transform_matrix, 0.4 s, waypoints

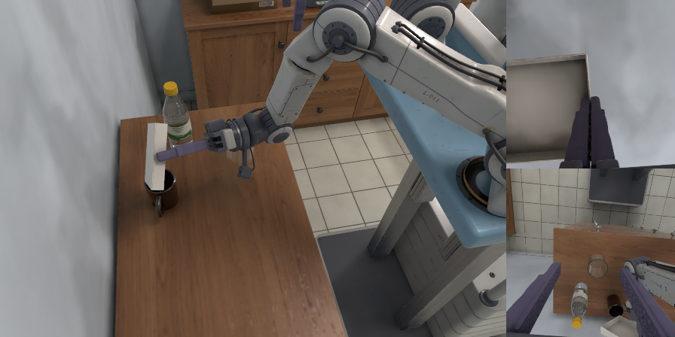R 549 -219 383, 0 0 -100, 0 100 0, 80. L 844 -19 228, 97 24 7, -22 71 67, 1. Camera 767 491 813, -12 -60 -79, -98 19 1
right matrix: -1.000 0.000 0.000 0.549 0.000 1.000 0.000 -0.219 0.000 0.000 -1.000 0.383; gripper: 0.080
left matrix: -0.114 -0.223 0.968 0.844 0.665 0.706 0.241 -0.019 -0.738 0.672 0.068 0.228; gripper: 0.001

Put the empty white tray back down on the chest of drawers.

left matrix: -0.451 -0.083 0.889 0.852 0.606 0.703 0.373 0.008 -0.655 0.707 -0.267 0.247; gripper: 0.000
